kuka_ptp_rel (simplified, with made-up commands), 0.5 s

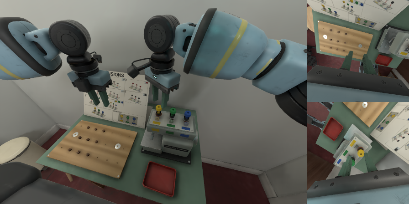R joints 133 1 -85 76 103 -99 116, 487 61 257, 0 0 -100, 63 78 0, 38. L joints 137 58 -88 115 107 -101 59, 440 275 248, -1 0 -100, 1 -100 0, 31. Torso joints 385. Base. Head 13 41. Camera 204 19 504, 73 17 -66, 23 -97 0

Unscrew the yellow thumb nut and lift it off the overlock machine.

R: PTP_REL {A1 -1.39, A2 -0.47, A3 -0.86, A4 -1.04, A5 -1.29, A6 1.03, A7 -0.94}
